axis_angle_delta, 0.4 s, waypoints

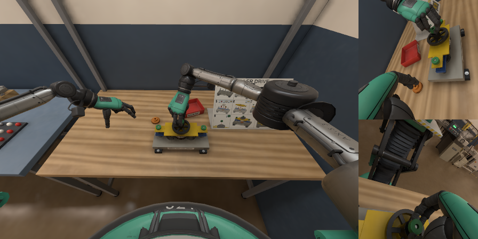R 465 -9 172, 0 0 -100, -89 45 0, 20, tips 15 29 124, 24 64 125, 5 63 125, -10 43 55, -22 42 51. L 450 265 195, 0 0 -100, -56 83 0, 96, tips 15 12 123, 24 -105 124, 6 -106 125, -10 -40 66, -22 -39 60. Base. Head 0 47. Camera 91 0 605, 66 0 -75, 0 -100 0

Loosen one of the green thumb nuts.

right position: -0.2 -0.1 0.2; rotation: -0.03 0.01 1.00 24.9; gripper: 0.5; thumb: 0.1 1.7 -0.5; index: -0.1 -0.6 -0.2; middle: 0.0 -0.8 -0.3; ring: 0.0 0.0 0.0; little: 0.0 0.0 0.0
left position: -0.1 0.0 0.1; rotation: -0.78 -0.61 0.11 0.1; thumb: 0.0 0.0 0.0; index: -0.1 0.0 0.0; middle: 0.0 0.0 0.0; ring: 0.0 0.0 0.0; little: 0.0 0.0 0.0
base: 0.0 0.0 0.0
head: 0.0 -0.1
